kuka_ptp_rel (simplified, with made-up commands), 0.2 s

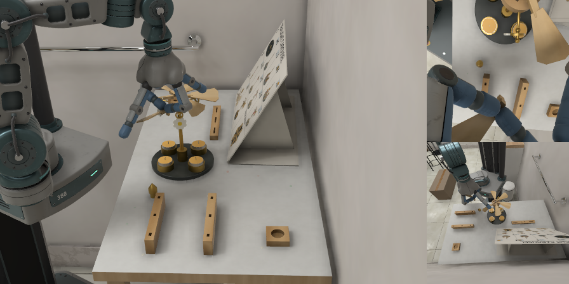R joints 41 -96 -1 102 -2 76 65, 372 164 219, 1 3 -100, 99 -14 1, 0, tips 0 -10 126, 126 0 136, 0 9 126, -128 0 135. Torso joints 578. Base. Camera 1058 -693 803, -47 72 -52, 85 53 -3

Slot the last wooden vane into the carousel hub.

PTP_REL {A1 -4.80, A2 -0.93, A3 1.95, A4 -2.20, A5 -1.07, A6 0.26, A7 -0.84}
GRIP(0.0)
